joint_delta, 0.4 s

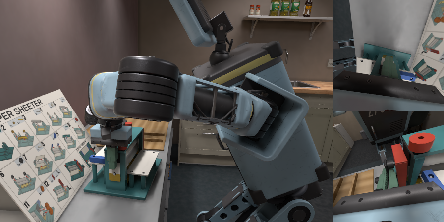R joints 110 12 -98 59 -38 115 -119, 427 -69 92, -91 9 -41, 10 99 0, 5. L joints 143 45 -116 117 -79 75 -28, 449 206 114, -1 1 -100, 100 -9 -1, 0. Torso joints 378. Base. Camera 256 834 471, 5 -96 -27, -100 -6 3

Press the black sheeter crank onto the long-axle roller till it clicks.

R500507503507503497503495 L498505502500501496495500 B500500500
